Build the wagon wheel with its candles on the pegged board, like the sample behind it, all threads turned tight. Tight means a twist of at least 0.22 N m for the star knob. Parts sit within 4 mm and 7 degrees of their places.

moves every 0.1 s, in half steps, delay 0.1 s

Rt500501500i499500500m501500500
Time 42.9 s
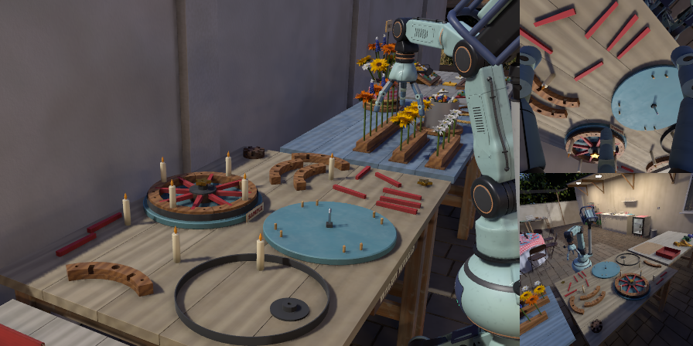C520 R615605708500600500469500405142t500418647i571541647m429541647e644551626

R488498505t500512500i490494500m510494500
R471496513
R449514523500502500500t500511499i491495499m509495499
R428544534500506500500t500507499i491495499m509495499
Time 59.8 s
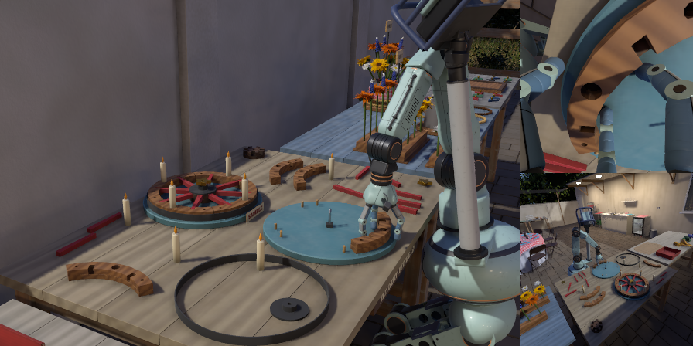C520 R586676620500600501413500549108t500433647i552530649m449529650e631549658

R502500498t500497500m493504498
R502500498
R504500498
Rt500501500
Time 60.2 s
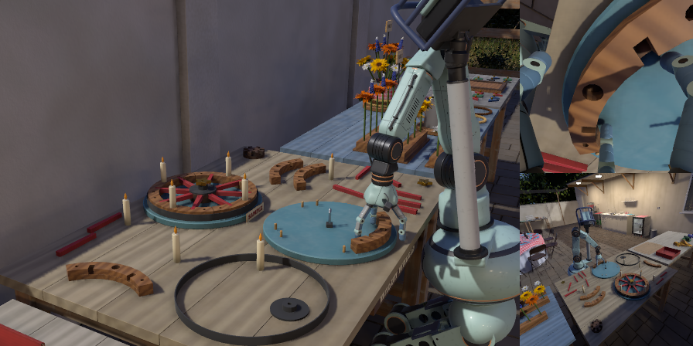C520 R587676619500600501413500549126t500428647i561535647m439536647e631549658

R502500500
R502500498
R502500498
R502500498
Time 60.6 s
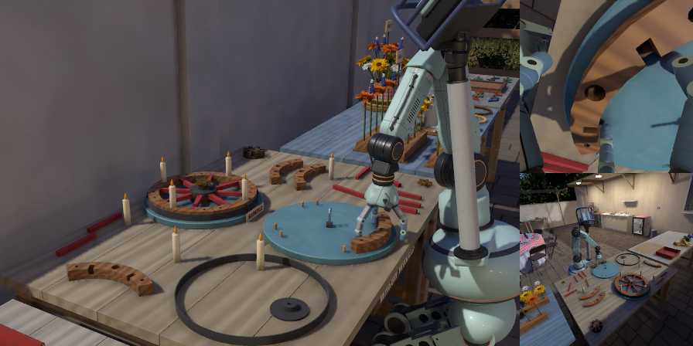C520 R587676619500600501413500549126t500429647i561535647m438536647e631549658

R502500500
R504500500
hold
R502500498
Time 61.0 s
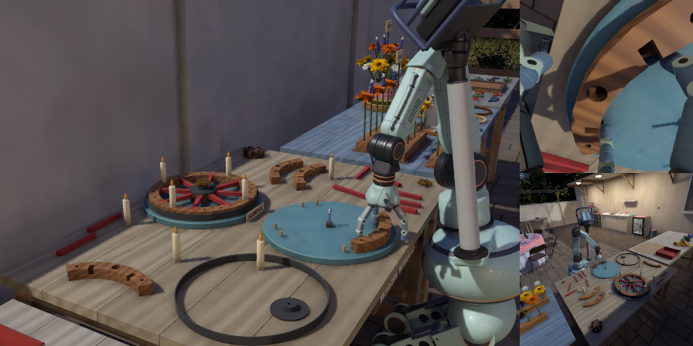C520 R588676619500600501413500549126t500429647i561535647m438536647e632549658

R502496498
R502472498
R498446498
R480422497496506500500
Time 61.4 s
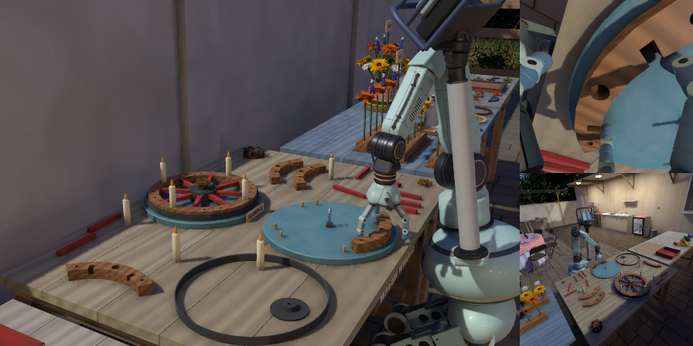C520 R588672618500600501413500549126t500429647i561535647m438536647e636548661

R456410492492512500500
R434410491490518499500
R416418492488524499500
R402430495488526501500
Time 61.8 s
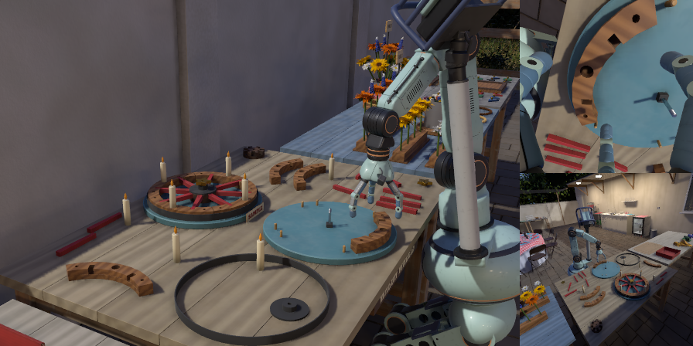C520 R577653617500600495418503558126t500429647i561535647m438536647e640548663

R392444500486528503500
R387456510486528505500
R387464520486528507500
R384472528485528509500
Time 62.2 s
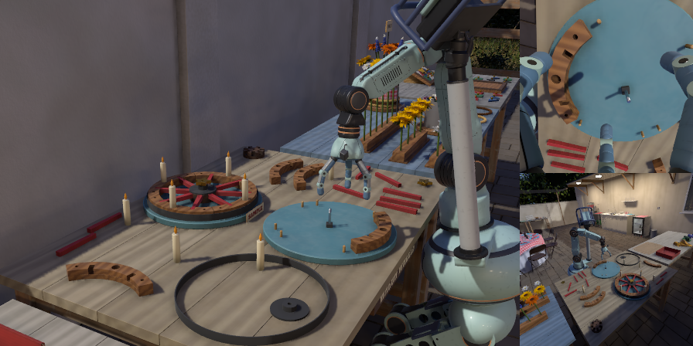C520 R554641617496599485432509573126t500429647i561535647m438536647e631549659

R386480534487528509500
R390484542489526511500
R391488550489526511500
R395492559489526513500
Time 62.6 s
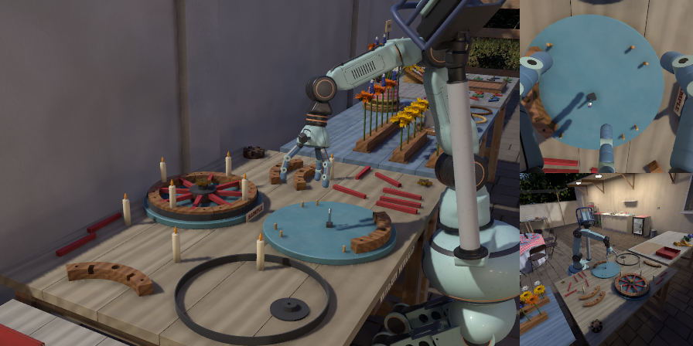C520 R530636625486596477447512584126t500429647i561535647m438536647e619553658

R398494567489526513500
R404494573491524514500
R408496577493524514500
R412498581493524516500
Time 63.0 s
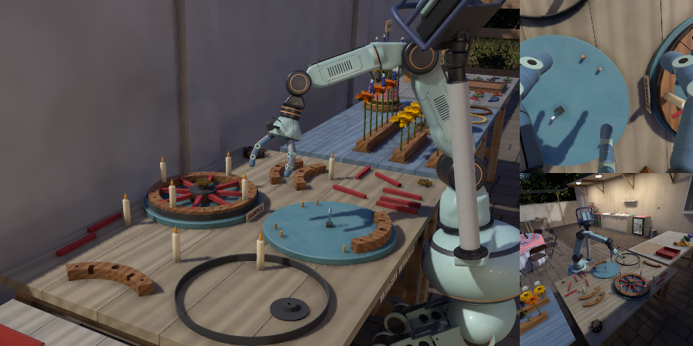C520 R508635640474593473462515591126t500429647i561535647m438536647e608558660

R417498588493524516500
R423496592495522516500
R427496598495522516500
R433498603495522516500
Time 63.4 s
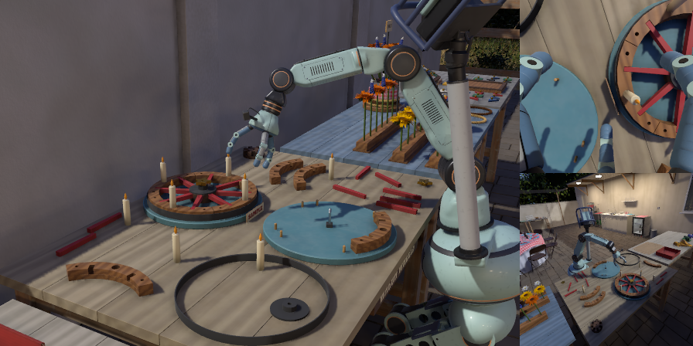C520 R490634659460588474476517596126t500429647i562535647m438536647e599564666

R438498603497522516500
R444496605497522516500
R450496610497522516500
R456496614499520516500
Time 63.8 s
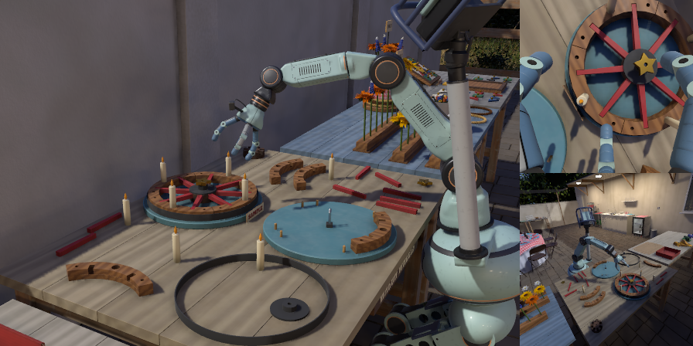C520 R476633681447582479490519598126t500429647i562535647m438536647e592571673

R462496614501520516500
R468498614501520516500
R474498617501520516500
R480498619501520516500
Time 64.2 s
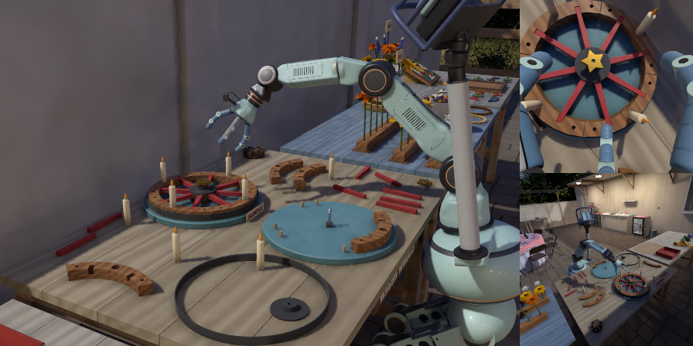C520 R468632707436576487502518598126t500429647i562535647m438536647e588579682

R486496619501520516500
R492496618501518514500
R498496618503518514500
R504498618503518516500
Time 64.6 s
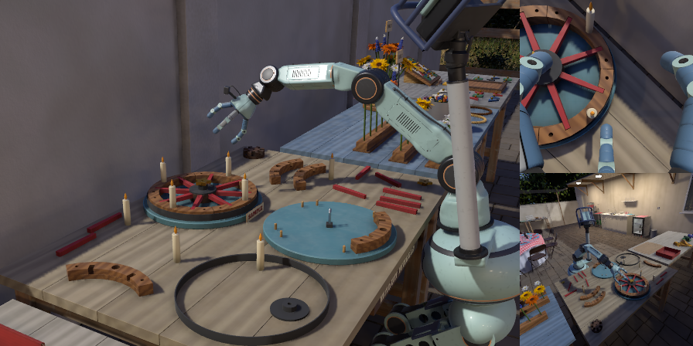C520 R465631733427568497514519597126t500429647i562535647m438536647e586587692

R508498619505518516500
R514502619505518514500
R518504617505518514500
R524506617505518514500
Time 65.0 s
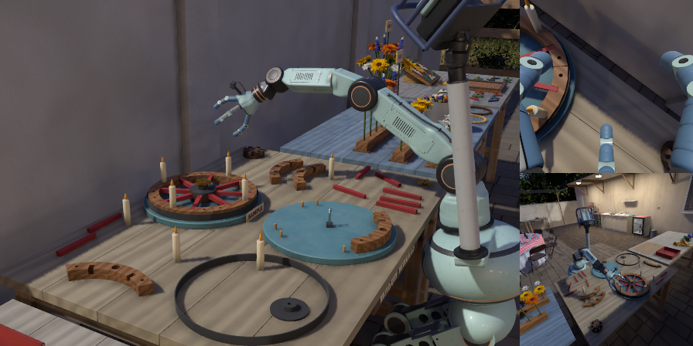C520 R467631759420560509525518595126t500429647i562535647m438536647e587595702

R530508616505518514500
R536512614505518514500
R538516610507518514500
R544522610507518514500
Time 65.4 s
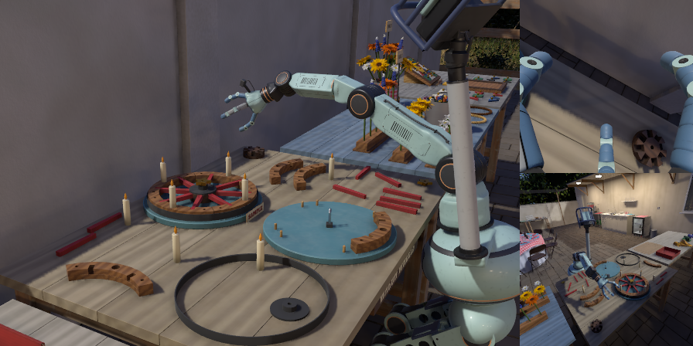C520 R474633785417551522535518592126t500429647i562535647m438536647e590603712

R548530607507518512500
R551538601507516512500
R551548593507514510500
R550560585507514510500
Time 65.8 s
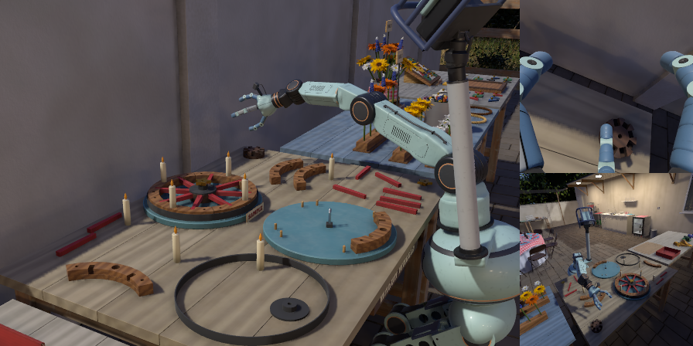C520 R485640808416542534544517588126t500429647i562535647m438536647e594612721

R544568570505512510500
R526570541504508506500
R507562514
R498538500
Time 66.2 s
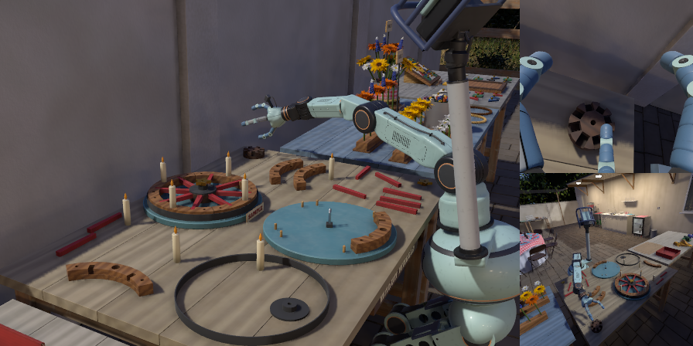C520 R492654820416536542550517585126t500429647i562535647m438536647e596620725

hold
R500500500
hold
hold
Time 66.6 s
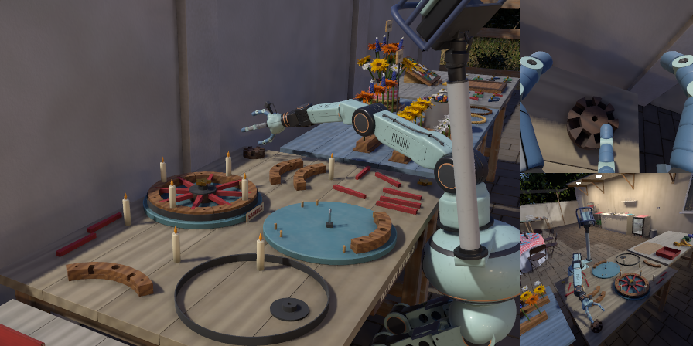C520 R492657820416536542550516585126t500429647i562535647m438536647e596621725

R484510493504500506500
R473520489507500512500
R474526491507500512500
R484522497505500510500
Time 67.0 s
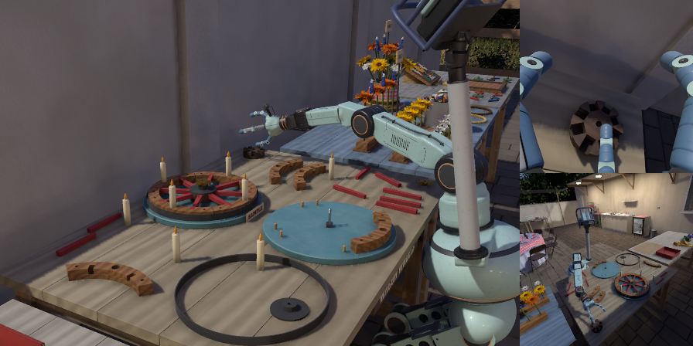C520 R488660819415530543549516586126t500429647i562535647m438536647e594624724

R492516498
R498508500
R500504500
hold
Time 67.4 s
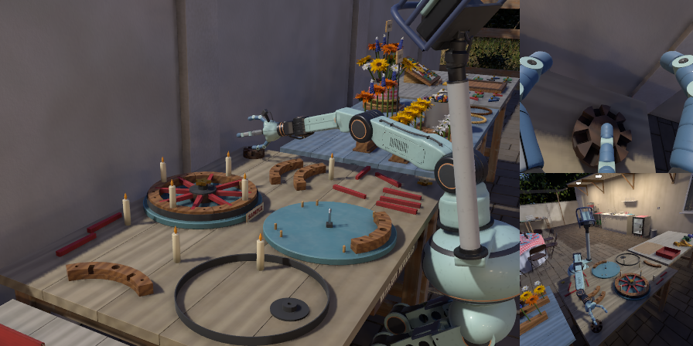C520 R487662818414526543548516586125t500429647i562535647m440535647e594626725

Rm497500499
hold
Rm496500499
hold
R502504498m495500499
R519504491
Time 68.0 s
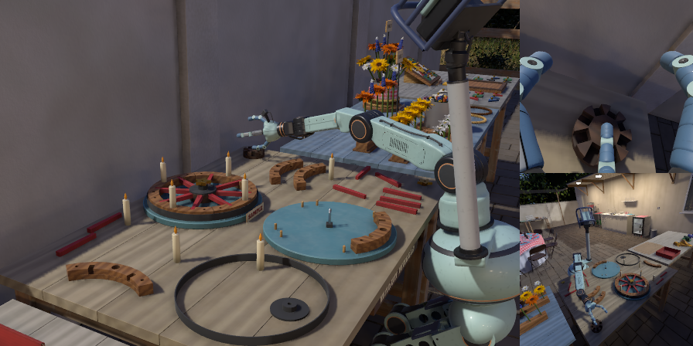C520 R487663818414526543548516586124t500429647i562535647m441535647e594626724

R539502484m494501499
R559502477m493502499
R572502472m492502498
R578502468
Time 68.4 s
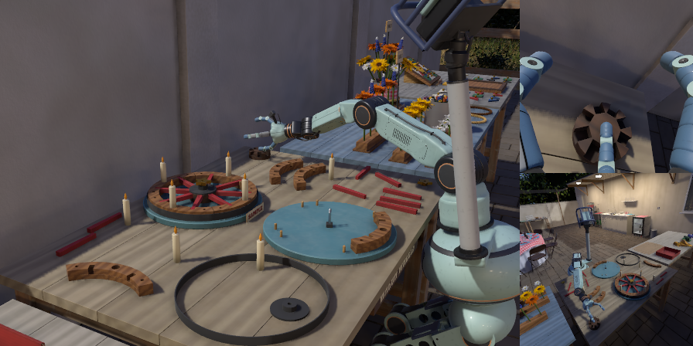C520 R499663813414526543548516586124t500429647i562535647m441534647e598608722

R576504468m491503498
R576504468
R576504468m491504498
R578504468m490504497
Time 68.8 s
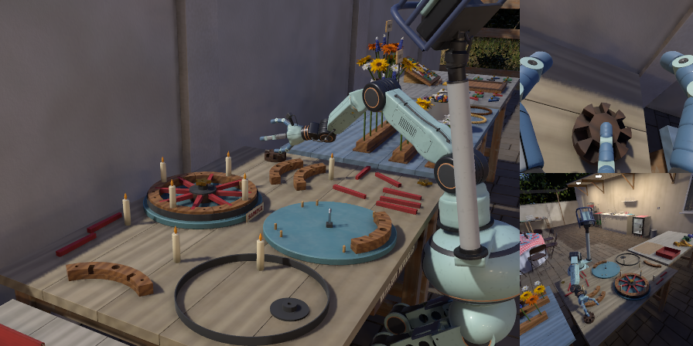C520 R515662806414525543548516586124t500429647i562535647m441534648e604594719

R576504468
R576504470m489504496
R576504470498500500500
R576504470m488504496
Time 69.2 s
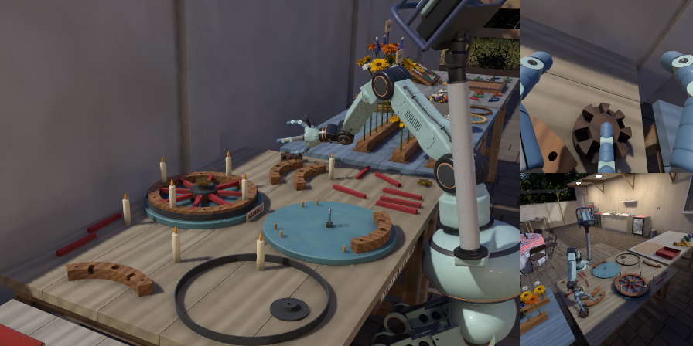C520 R530662800414525543548516586124t500429647i562535647m441534647e609587716

R574504470
R566504471498500498500
R553504477m488504497
R529506487
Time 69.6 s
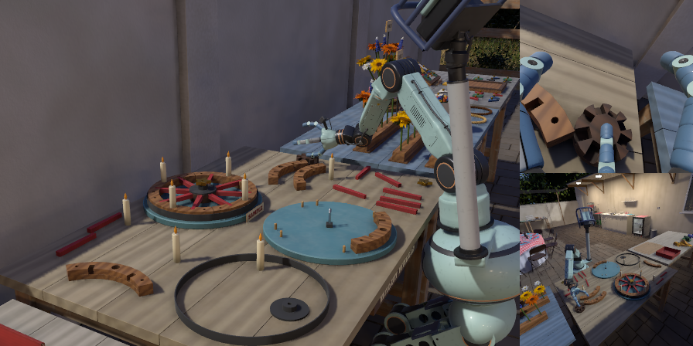C520 R546662794414526544549516586125t500429647i562535647m440535647e616579713

R510506497m488504497
Rm488504496
Rm487504496
R498502500t500506500i495497500m497499498
R498484496500498494500t500512500i490494500m507495499
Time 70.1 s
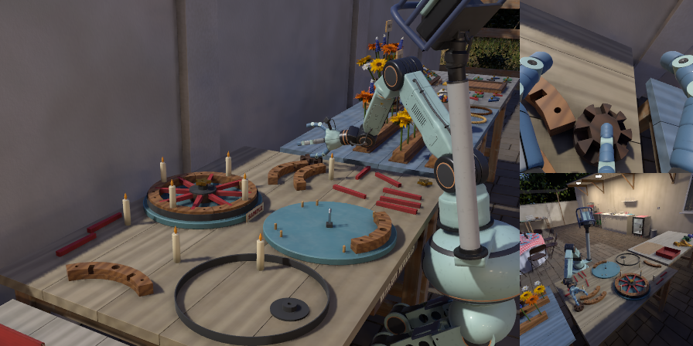C520 R547662793414525544548516586125t500429647i561535647m440535647e617578713

R497466488505496486500i490494500m509494500
R490470469514490469500t500508500i490494500m512494501
R482492453521484451500t500505500i490494500m512494501
R483506449525478443500i489494500m511494500
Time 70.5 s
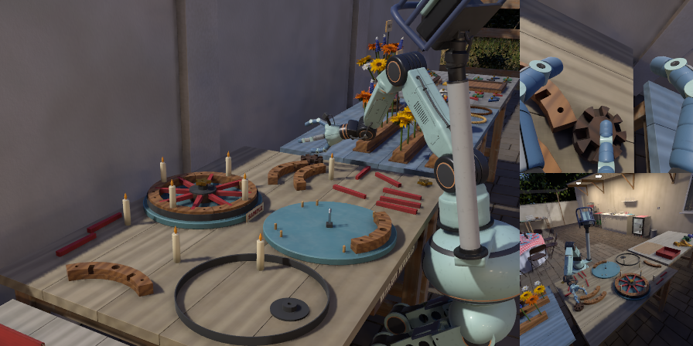C520 R546658788417537541545502589100t500442647i550528647m449529647e618570704

R484508453525472441500t500504500i490494500m510494500
R486508457523468443500t500507500i496498500m504498500
R486508461521466443500t500508500i496498500m504497500
R486508461519462445500t500509500m503498500
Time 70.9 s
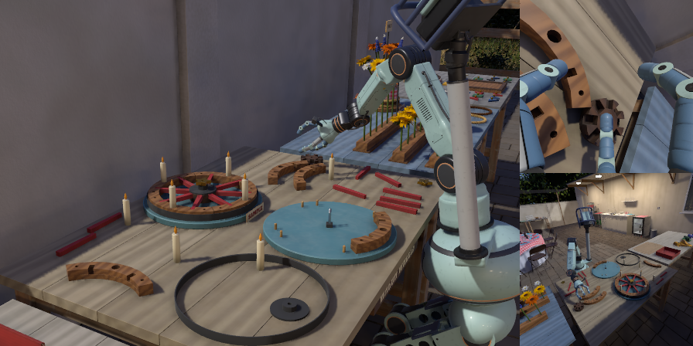C520 R543660778430563534519470593081t500448647i540523647m459524647e617565696

R488508463515458447500t500499500i496498500m504498500
R488508463513454447500t500505499i490494498m511494498
R488508465511454446500t500503500i497498500m503498500
R490510463507450448500t500510499i492495498m508495498
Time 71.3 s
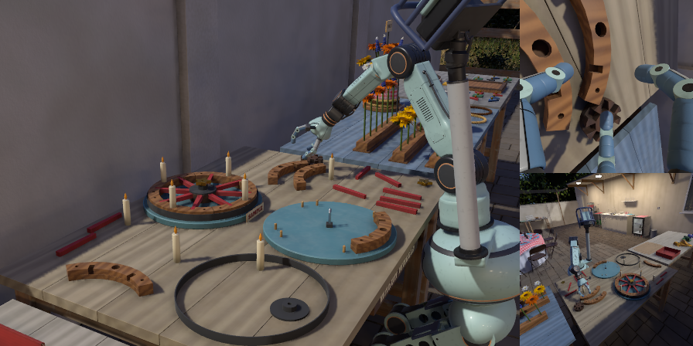C520 R540662770449583524475460588068t500453646i534519646m466520646e614565693

R490512463505450452500t500502501i505503501m495503501
R490512461500448454500
R486512459496446454500t500497500
R486516457492444458500
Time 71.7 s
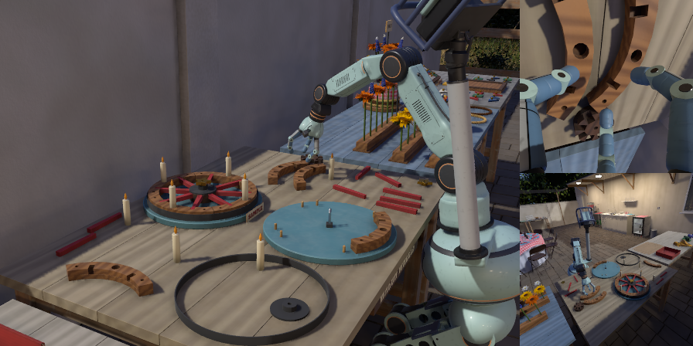C520 R539664762471595513437471572067t500457647i535520646m465520647e609568694

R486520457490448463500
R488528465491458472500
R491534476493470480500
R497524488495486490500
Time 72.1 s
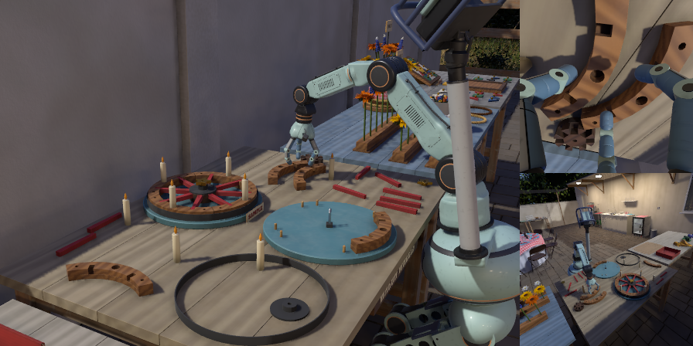C520 R537670753497600501409497541072t500456646i538522647m462522647e598578697

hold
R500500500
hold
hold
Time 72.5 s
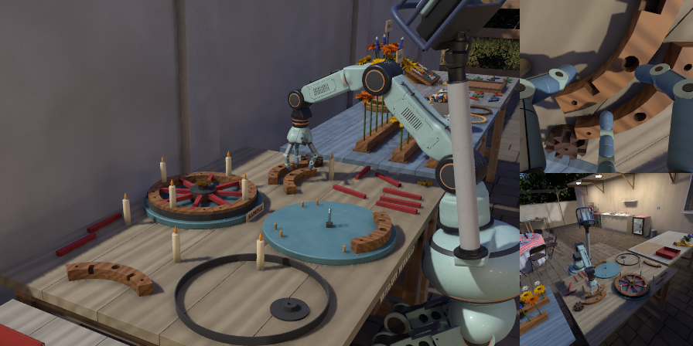C520 R536672752500600499407501538072t500456646i538522647m462522647e597579698

R476490509500496500500
R449480517500490500500
R424486528500486500500
R410494533500482502500
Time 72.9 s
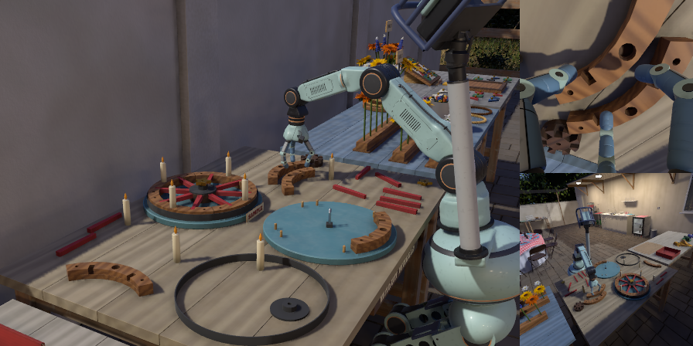C520 R529669754501600499406501533072t500456646i538522647m462522647e591588701

R418508530500482502500
R437522523502486500500
R461522512
hold
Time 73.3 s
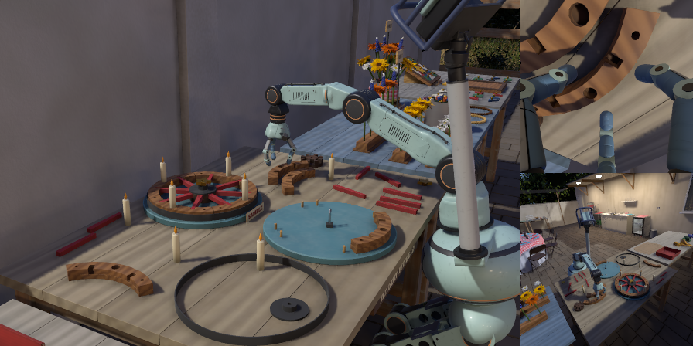C520 R514672760501600499403501522072t500456646i538522647m462522647e581612707

R498500502500500502500
hold
hold
R505494490
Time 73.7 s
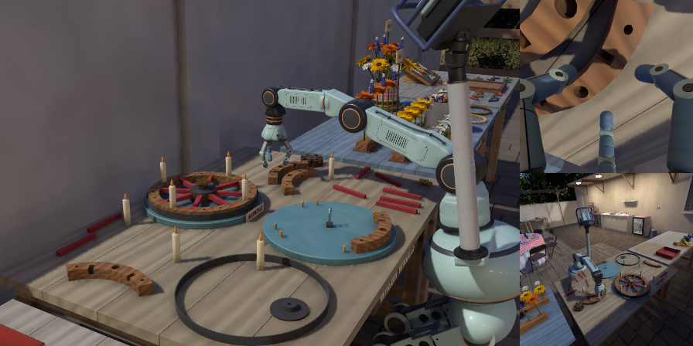C520 R513672760500600499403500522072t500456646i538522647m462522647e581612707

R511484475
R521482453500502500500
R530488433
R536494424500502500500
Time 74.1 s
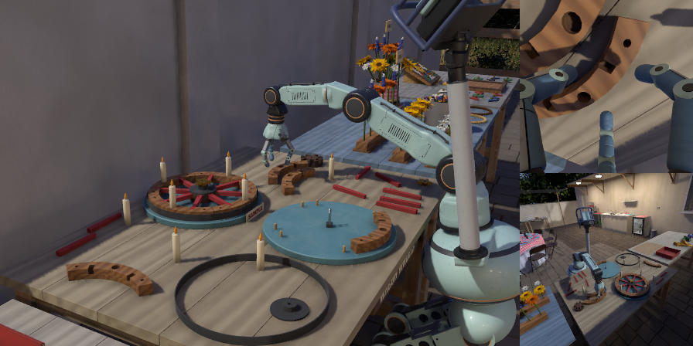C520 R515670755500600499403500523072t500456646i538522647m462522647e584600703

R538496422500504500500
R531508436
R520520457
R511520481
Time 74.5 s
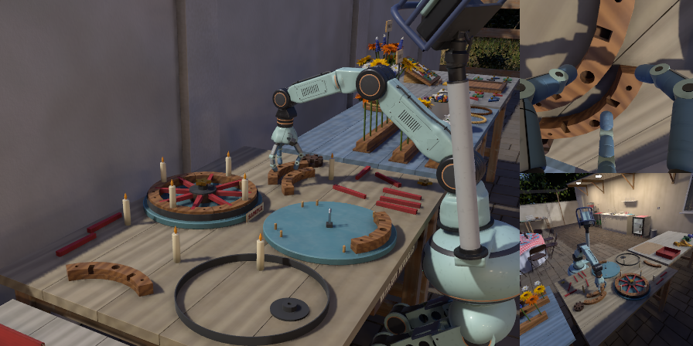C520 R523670738499600500403499525072t500456646i538522647m462522647e592580692

R504510494
hold
hold
R498522498
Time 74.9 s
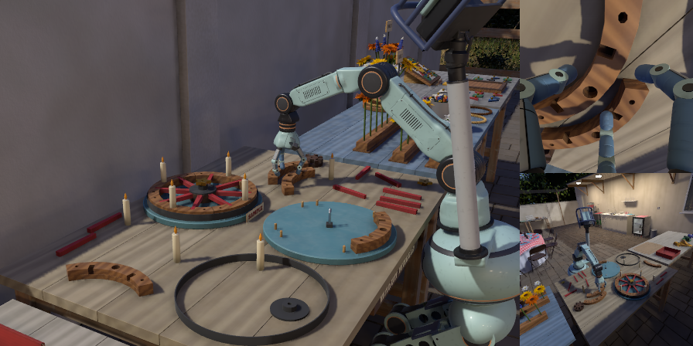C520 R524672736500600499403500525072t500456646i538522647m462522647e592580691

R498544498
R498550498
R500538500
R500520500
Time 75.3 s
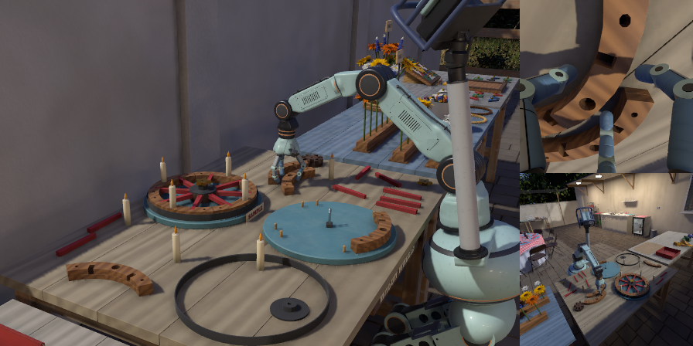C520 R523680736500600499403500525072t500456646i538522647m462522647e590583693

hold
hold
hold
Rt500505500i495498500m505497500
hold
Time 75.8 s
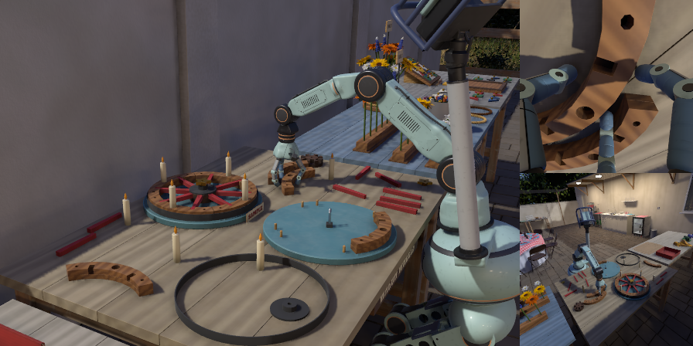C520 R524682736500600499403500525070t500457646i537521647m463522647e590583693

Ri496497500
Rt500504501i496497500m505497500
Rt500504501i496497500m505497500
Rt500505500i495497500m505497500
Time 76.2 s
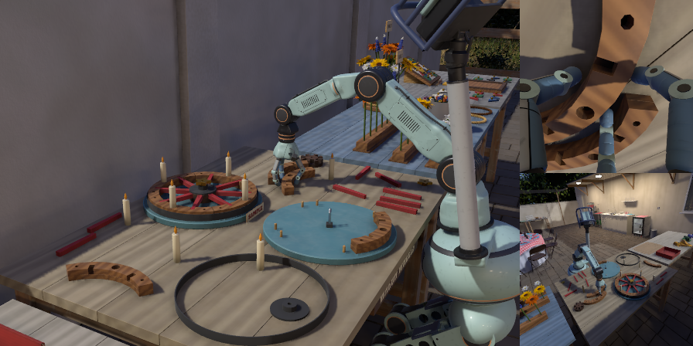C520 R524682736500600499403500525057t500462647i532518647m469518647e590583693

Rt500506500i495497500m505497500
Rt500506500i495497500m505497500
Rt500506500i495497500m505497500
Rt500503500i495497500m505497500
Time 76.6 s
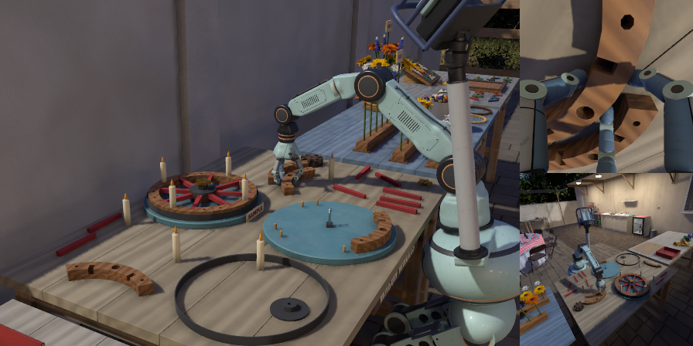C520 R524682736500600499403500525046t500468647i527515647m474516647e590583693

Rt500505498i495497498m505497498
Rt500511496i489493495m511492495
Rt500517493i483489491m517488491
Ri485488492
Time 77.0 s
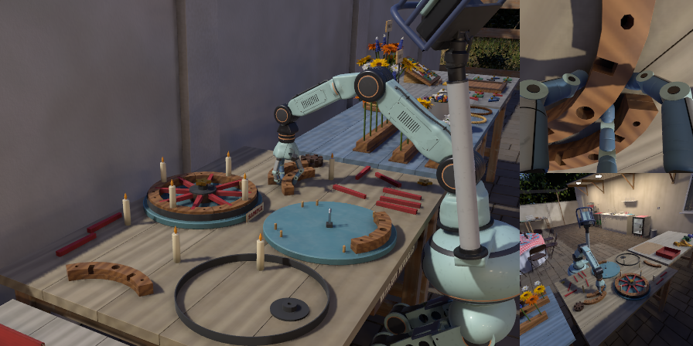C520 R524682736500600499403500525037t500470647i520515645m480515645e590583693

R500488496t500519493i489488494m512487493
R501466488t500517494i493488496m508487495
R502454464t500518494i495487497m506486496
R502458428
